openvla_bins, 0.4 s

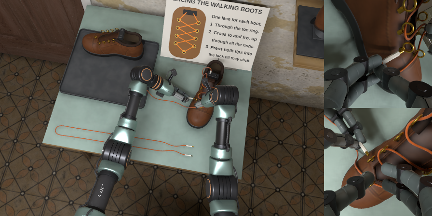R 167 -30 1371, -20 5 98, 85 -49 20, 8, tips 0 -13 145, 12 12 146, -12 12 147. L 98 -40 1430, 75 37 55, 38 44 -82, 0, tips 0 3 146, 12 -3 148, -12 -3 147. Base. Camera 2144, 1 -36 -93

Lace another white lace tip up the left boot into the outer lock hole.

127 128 131 132 129 125 17 128 128 128 128 128 128 128 128 128 138 130 121 124 128 129 0 128 128 128 128 128 128 128 128 128 128 128 128
